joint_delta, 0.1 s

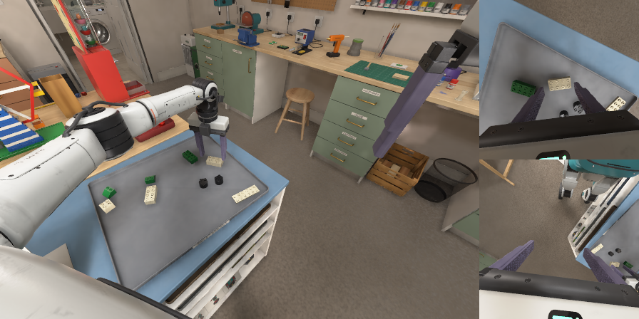R joints 109 36 -73 98 -69 115 -111, 410 -163 1188, 0 0 -100, 0 100 0, 128. L joints 75 27 -76 42 -104 85 20, 617 308 857, -1 0 -100, 10 -100 0, 77. Torso joints 397. Base. Head 20 45. Camera 147 27 1369, 66 24 -71, 34 -94 0

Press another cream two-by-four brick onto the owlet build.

L499489499482497490492500 B500500500 E499500
